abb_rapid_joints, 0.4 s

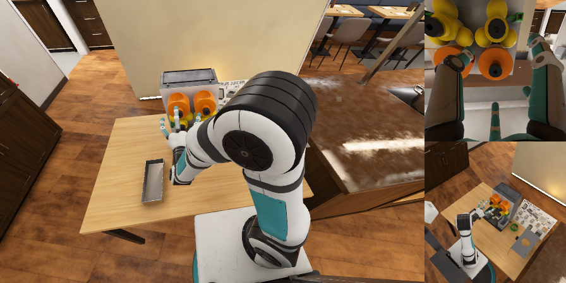R joints -48 14 142 -130 74 124, 527 243 328, 100 1 0, 0 61 79, 128, tips 0 -72 151, 90 -29 145, 42 57 151, -43 59 151, -87 -28 146. Torso joints 603. Base. Head -9 52. Camera 16 177 823, 61 -9 -78, -15 -99 0
MoveAbsJ [-47.9,13.9,142.2,-129.9,74.0,124.4], vmax, fine, tool0;
g_MoveTo 128.0;
Set_thumb [0.0,-72.4,151.1];
Set_index [89.5,-29.3,144.8];
Set_middle [41.6,57.3,151.2];
Set_ring [-42.6,59.0,151.3];
Set_little [-87.0,-28.4,145.7];
Set_torso [603.2];
Set_base [0.0,0.0,0.0];
Set_head [-8.6,51.5];

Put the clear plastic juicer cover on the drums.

g_MoveTo 158.1;
Set_thumb [0.0,-90.7,146.6];
Set_index [112.7,-36.6,129.5];
Set_middle [52.6,73.3,146.2];
Set_ring [-53.3,73.0,146.9];
Set_little [-112.4,-36.4,129.3];
Set_base [0.1,-0.1,0.0];
